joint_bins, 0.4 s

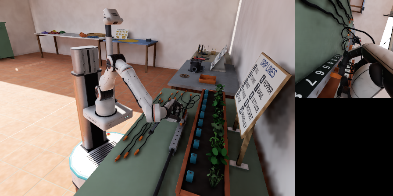R joints 13 34 83 28 113 130, 688 122 873, 55 70 -46, -78 62 2, 0, tips 24 57 153, 37 75 158, 10 64 89, -15 61 80, -31 59 73. Torso joints 306. Base. Camera 1108 -687 1420, -60 68 -43, 74 67 3

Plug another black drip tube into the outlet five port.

128 128 128 128 128 128 0 128 128 128 128 128 128 128 128 128 128 128 128 128 128 128 128 128 128 128
